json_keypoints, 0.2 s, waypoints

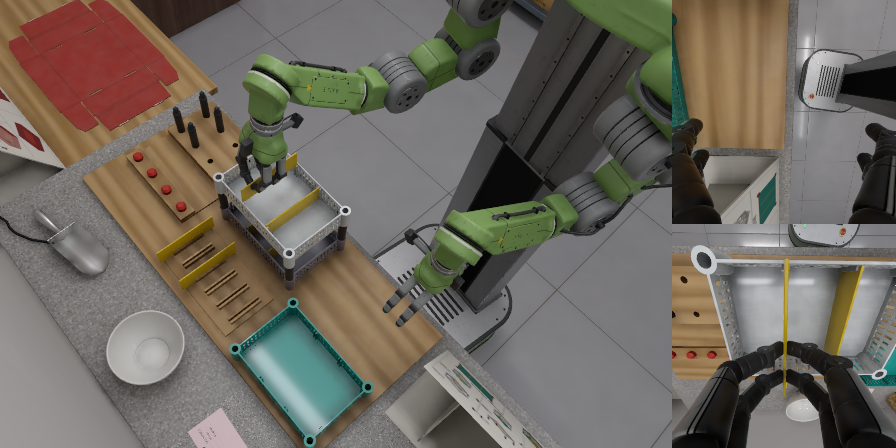R 537 -228 212, 18 4 -98, -15 99 1, 0, tips 18 -5 146, 18 8 145, -18 6 146, -18 -6 145. L 370 129 132, 1 -7 -100, -99 -12 0, 126, tips 18 91 134, 18 -92 135, -18 -91 135, -18 92 135. Base. Camera 822 337 1184, -32 -36 -88, -82 57 6
{"right": {"points": [515.4, -232.6, 330.4, 538.1, -237.7, 212.2, 535.1, -217.9, 212.5], "thumb": [18.2, -4.6, 145.6], "index": [18.4, 7.5, 145.4], "middle": [-18.4, 6.3, 146.0], "ring": [-18.4, -5.8, 145.4]}, "left": {"points": [369.6, 136.6, 251.8, 297.7, 119.9, 132.3, 442.8, 137.2, 131.9], "thumb": [18.4, 91.5, 134.5], "index": [18.4, -91.7, 135.3], "middle": [-18.4, -91.2, 135.0], "ring": [-18.4, 91.5, 135.2]}, "base": [0.0, 0.0, 0.000]}

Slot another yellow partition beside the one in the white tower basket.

{"right": {"points": [514.7, -232.3, 330.6, 537.5, -237.3, 212.4, 534.4, -217.6, 212.7], "thumb": [18.2, 23.4, 126.6], "index": [18.4, -30.3, 117.2], "middle": [-18.4, -33.8, 115.5], "ring": [-18.4, 31.7, 116.9]}, "left": {"thumb": [18.4, 92.1, 134.1], "index": [18.4, -91.6, 135.4], "middle": [-18.4, -91.1, 134.8], "ring": [-18.4, 92.0, 134.9]}, "base": [0.0, 0.1, 0.000]}
